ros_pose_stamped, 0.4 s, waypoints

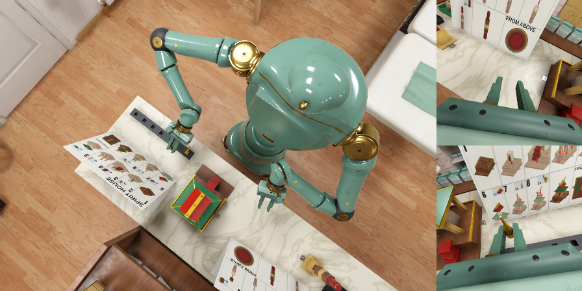R 443 -316 1000, 78 0 -63, 0 -100 0, 16. L 394 165 1004, 69 25 -67, 34 -94 0, 30. Base. Camera 449 -44 2166, -12 -10 -99, -61 79 0
right_pose: {position: {x: 0.4432, y: -0.3158, z: 1.0002}, orientation: {x: 0.902, y: 0.000, z: 0.432, w: 0.002}}
right_gripper: {position: 0.0160}
left_pose: {position: {x: 0.3944, y: 0.1650, z: 1.0041}, orientation: {x: -0.901, y: -0.159, z: -0.397, w: 0.071}}
left_gripper: {position: 0.0296}
base: {forward: 0.0000, left: 0.0000, turn_left: 0.000}

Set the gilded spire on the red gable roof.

right_pose: {position: {x: 0.4923, y: -0.2134, z: 1.0897}, orientation: {x: 0.902, y: 0.000, z: 0.432, w: 0.002}}
right_gripper: {position: 0.0000}
left_pose: {position: {x: 0.3943, y: 0.1649, z: 1.0041}, orientation: {x: -0.901, y: -0.158, z: -0.398, w: 0.071}}
